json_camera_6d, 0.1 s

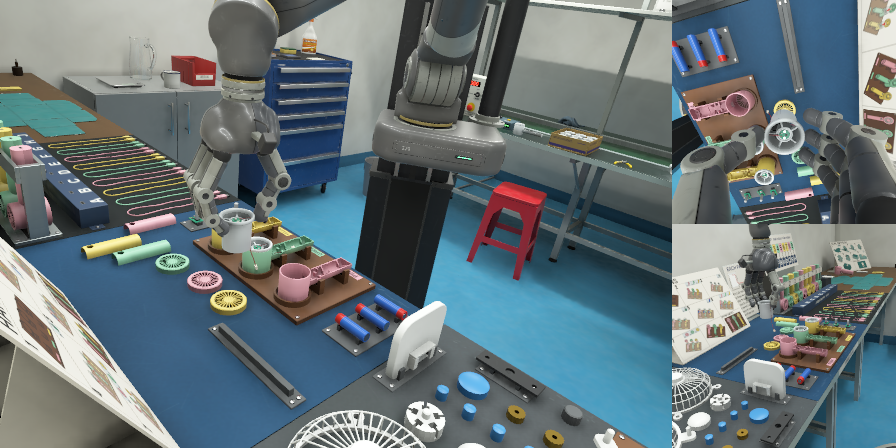R -152 -20 750, -12 90 42, -87 11 -48, 52, tips 0 -38 176, 30 33 178, 0 38 179, -30 33 178. Base. Camera 502, 12 -90 -42
{"arm": {"position": [-0.152, -0.020, 0.750], "rotation": [0.475, 0.424, -0.771, -0.871, 0.105, -0.479], "gripper": 0.052, "thumb": [0.000, -0.038, 0.176], "index": [0.030, 0.033, 0.178], "middle": [0.000, 0.038, 0.179], "ring": [-0.030, 0.033, 0.178]}, "base": [0.000, 0.000, 0.000]}

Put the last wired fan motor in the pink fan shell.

{"arm": {"position": [-0.123, -0.019, 0.761], "rotation": [0.534, 0.421, -0.733, -0.843, 0.197, -0.501], "gripper": 0.037, "thumb": [0.000, -0.031, 0.175], "index": [0.030, 0.032, 0.178], "middle": [0.000, 0.031, 0.178], "ring": [-0.030, 0.031, 0.178]}, "base": [0.000, 0.000, 0.000]}
